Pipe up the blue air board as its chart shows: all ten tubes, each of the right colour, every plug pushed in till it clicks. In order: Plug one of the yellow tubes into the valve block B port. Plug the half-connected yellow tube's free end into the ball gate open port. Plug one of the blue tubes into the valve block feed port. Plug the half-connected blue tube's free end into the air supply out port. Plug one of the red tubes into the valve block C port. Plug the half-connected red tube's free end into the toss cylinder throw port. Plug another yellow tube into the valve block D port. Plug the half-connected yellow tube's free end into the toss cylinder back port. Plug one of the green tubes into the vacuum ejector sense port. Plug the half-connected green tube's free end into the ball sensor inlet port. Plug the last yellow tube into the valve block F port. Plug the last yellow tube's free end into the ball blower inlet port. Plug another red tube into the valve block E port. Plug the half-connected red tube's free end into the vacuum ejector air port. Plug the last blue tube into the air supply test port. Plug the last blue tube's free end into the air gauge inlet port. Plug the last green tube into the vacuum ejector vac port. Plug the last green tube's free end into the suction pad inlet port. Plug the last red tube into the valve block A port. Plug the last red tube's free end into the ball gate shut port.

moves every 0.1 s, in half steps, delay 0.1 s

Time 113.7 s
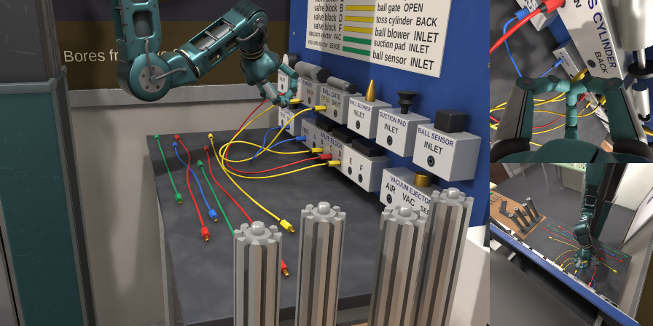C520 R531556524564575517558467426000t500490638i505503635m491505638e453533470

R514506499
R511510495
R509508495502500498500
R506500501503500492500
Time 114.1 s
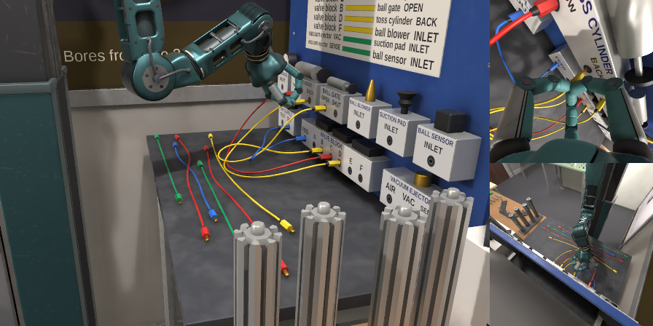C520 R534558524564574518559467426000t500490638i505503635m491505638e454533470

R504494504504500484500
R508492505504500480500
R512494505504500482500
R512496503503500488500t500516488i485491486m521488481
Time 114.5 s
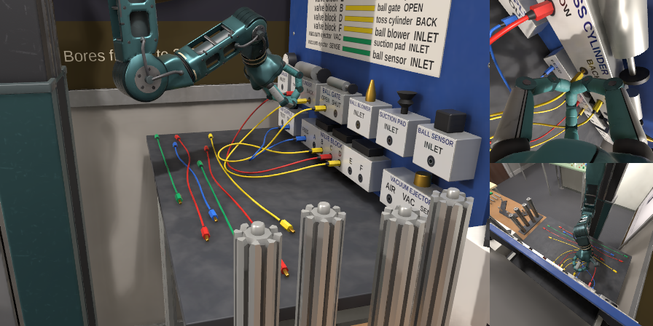C520 R535556524572566519554462425000t500490638i505503635m491505638e450533468

Rt500518486i483490483m522487478
Rt500519483i481489480m524486475
Rt500520483i480489479m525486474
R508498503
R514498503
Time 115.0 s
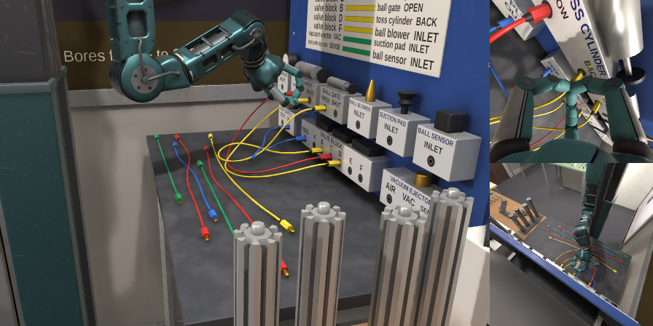C520 R535556524574565520554462425000t500490638i505503635m491505638e449533467

R521496506
R527496507
R531496507
R527498507
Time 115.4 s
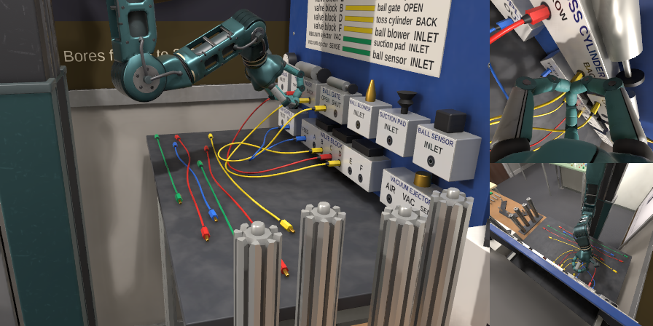C520 R537556525573565520554462425000t500490638i505503635m491505638e451533468

R523496506
hold
hold
R512498503500500498500t500517485i483490482m523487477
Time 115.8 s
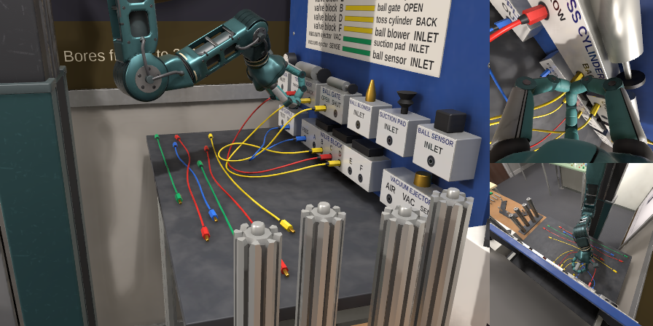C520 R537556525573566520554462425000t500490638i505503635m491505638e451533469

R504500500500500500500t500507492i493496492m512493488
R502500500t500495498i506504499m498501496
R500498500t500490500i512507502m492504499
R494490499t500490501m491505500
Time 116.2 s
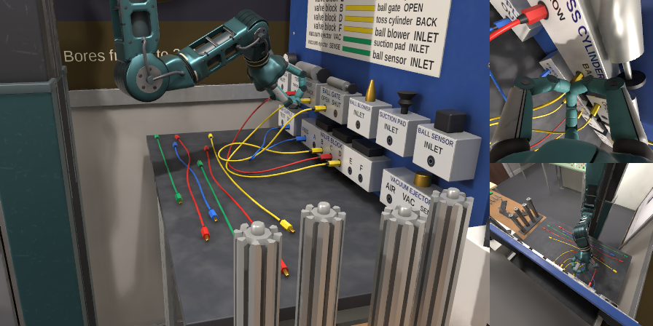C520 R537556525573566520554462425007t500487636i509505634m490506635e451533468

R484484498t500493501
R474480495t500498500i503502501m497502501
R469476487500502502500
R463474466500510504500t500501500
